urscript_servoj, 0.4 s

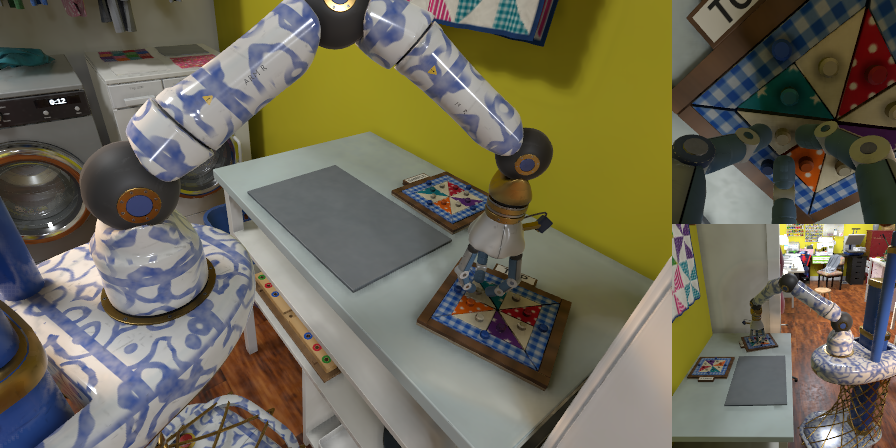R joints 26 49 -34 87 32 53 90, 416 -393 40, 1 -1 -100, -94 -35 0, 21, tips 0 -19 146, 16 9 146, -15 9 146. Torso joints 504. Base. Camera -168 -445 520, 70 43 -57, 55 -83 4
servoj([0.4498, 0.8619, -0.5880, 1.5207, 0.5586, 0.9205, 1.5692])
rq_move(217)
set_thumb([0.000, -0.019, 0.146])
set_index([0.016, 0.009, 0.146])
set_middle([-0.015, 0.009, 0.146])
set_torso([0.504])
set_base([0.000, 0.000, 0.0000])

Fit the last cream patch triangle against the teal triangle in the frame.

servoj([0.3871, 0.7039, -0.6372, 1.6393, 0.5220, 0.8952, 1.5691])
rq_move(221)
set_thumb([0.000, -0.018, 0.147])
set_index([0.016, 0.009, 0.147])
set_middle([-0.016, 0.009, 0.146])
set_base([0.000, 0.000, -0.0001])
